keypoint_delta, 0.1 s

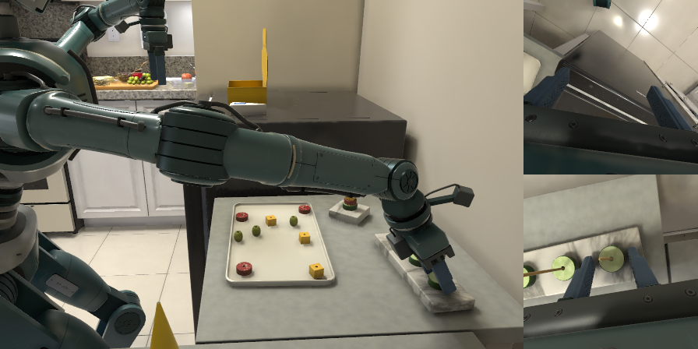R 297 390 559, 50 87 7, 13 0 -99, 48. L -286 122 1098, 0 100 0, -40 0 92, 110. Base. Camera 430, 0 35 94, 100 0 0

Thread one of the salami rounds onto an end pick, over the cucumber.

R473488500500500500500500500 L500500500 B500500500
